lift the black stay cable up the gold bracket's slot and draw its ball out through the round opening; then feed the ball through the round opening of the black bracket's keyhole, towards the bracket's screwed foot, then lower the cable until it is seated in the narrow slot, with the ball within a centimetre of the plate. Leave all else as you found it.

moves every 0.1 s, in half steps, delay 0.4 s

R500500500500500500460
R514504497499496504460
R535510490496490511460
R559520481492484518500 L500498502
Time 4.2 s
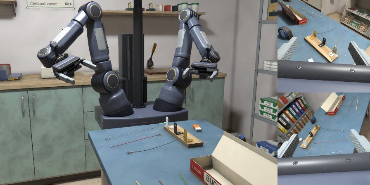C512 R448538523579525444439535429110e441474602 L562546552455527415411495545110e568478657

R580528474489480525500
R591534469490476529460
R593534469490476529460
R591536469488476529463
R592538471489474531500
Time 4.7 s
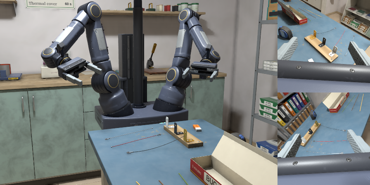C512 R457541520581530450443527423092e440474602 L562546552455527415411495545110e568478657

R590538470489474531500
R589538468488476529500
R588540470488476529500
R590542470488476529500
R587542468488476529500
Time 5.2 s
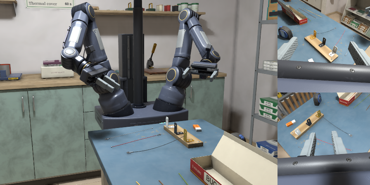C512 R481551512580548465458505409033e434476597 L562546552455527415411495545110e568478657

R585544469488476529500
R583546469488476529500
R583550469486476530500
R580552472486476530500
R576556475488476529500
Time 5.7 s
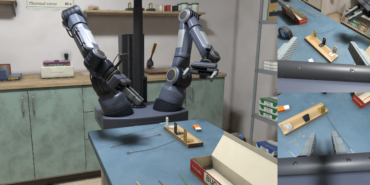C512 R504562504572565477480487403033e427481576 L562546552455527415411495545110e568478657

R568560476490476529500
R555556479491480525500
R538546487492486518500
R523534493493490514500
R512520497495494507500
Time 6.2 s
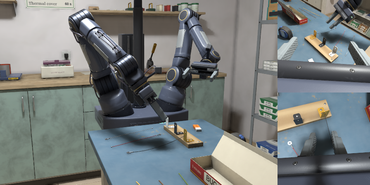C512 R525576496557581484508476403033e441487553 L562546552455527415411495545110e568478657

hold
hold
R498498500500500500500
hold
hold
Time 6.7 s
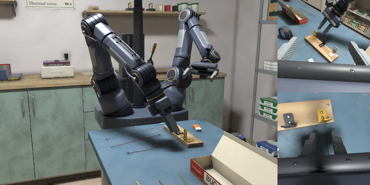C512 R533586493548587486521473406033e455492545 L562546552455527415411495545110e568478657

R506508499
R517524492500498500500
R524532488
R521528491
R514516497
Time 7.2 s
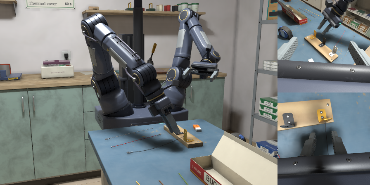C512 R533586493548587486521473406033e455492545 L562546552455527415411495545110e568478657

R506508499
hold
hold
R498498502
hold
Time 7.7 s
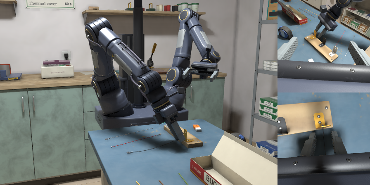C512 R537592490548587486522473406033e460496540 L562546552455527415411495545110e568478657

hold
R498496502
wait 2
R498498502
hold
R498498502500498500467
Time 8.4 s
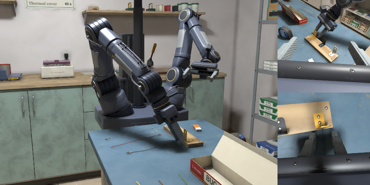C512 R537592490548587486522473406033e460496540 L562546552455527415411495545110e568478657

hold
hold
hold
hold
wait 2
R498492502
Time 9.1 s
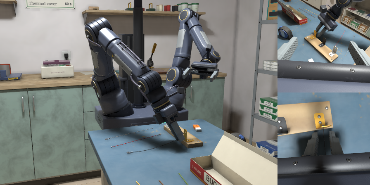C512 R537592491548587487523473407016e460496540 L562546552455527415411495545110e568478657

R498486502e495498503
R501484504e495496503
R500486502e497496503
R498488500e498496502
Re497498503
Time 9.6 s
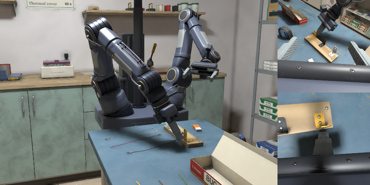C512 R537591491548587487523473407000e460496540 L562546552455527415411495545110e568478657

R492496500
R487498499
R485498497
R484498502
R476496510
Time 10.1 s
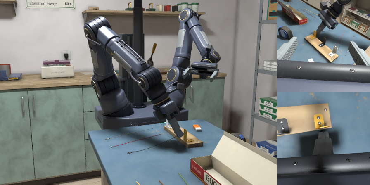C512 R537589491548587487523473407000e459495541 L562546552455527415411495545110e568478657

R470496521
R469494536
R470496548
R475498553
R481500553
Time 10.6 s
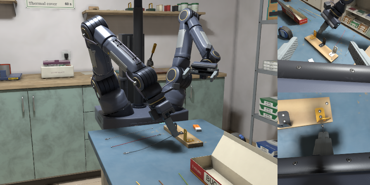C512 R532588491548587487523473407000e456494542 L562546552455527415411495545110e568478657

R491502551
R499504541
R504502528
R506500517
hold
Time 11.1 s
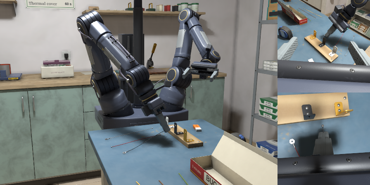C512 R526588504548587486523473407000e450489549 L562546552455527415411495545110e568478657

hold
hold
R500498502
hold
hold
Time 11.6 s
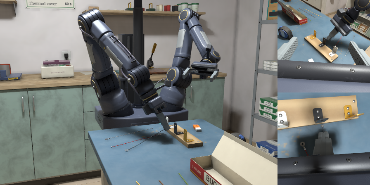C512 R527589509548587486523473407000e451487551 L562546552455527415411495545110e568478657

hold
hold
hold
R505500503
R511500504
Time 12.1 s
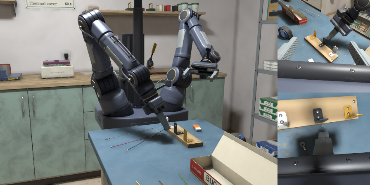C512 R527589509548587487523473407000e451487551 L562546552455527415411495545110e568478657

R515498505
R513498505
R510498506
R508500506
R505504505
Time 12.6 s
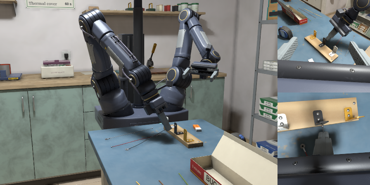C512 R529589509548587487523473407000e452487551 L562546552455527415411495545110e568478657

R502508502
R500510500
R498510500
R497510503
hold
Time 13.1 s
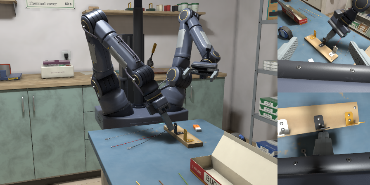C512 R532589510548587487523473407000e454487551 L562546552455527415411495545110e568478657

R498502500
hold
hold
hold
hold
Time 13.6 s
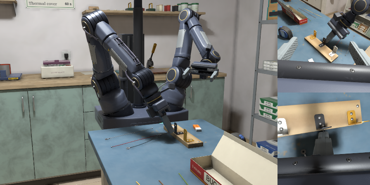C512 R531592510548587487523473407000e455488549 L562546552455527415411495545110e568478657

R500500502500502500536
hold
hold
R498498502
hold
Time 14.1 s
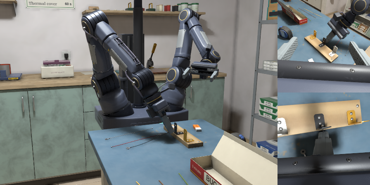C512 R531592510548587487523473407000e455488549 L562546552455527415411495545110e568478657

hold
hold
R495490503
R489478505
R479458507e467486526
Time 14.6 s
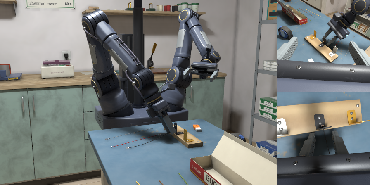C512 R531592510548587486522473406036e455488549 L562546552455527415411495545110e568478657

R469440509e455480539
R463422510
R462412513
R470424511
R477440507
